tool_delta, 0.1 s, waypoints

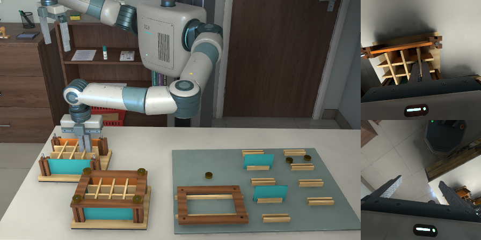R -510 490 1391, 0 100 0, 77 0 -63, 128. L -321 758 967, 0 100 -1, 100 0 -2, 5. Base. Camera 801, 1 52 85, 100 -1 0

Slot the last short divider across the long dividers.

R500500500500500500500 L500500505499501500495 B500500500
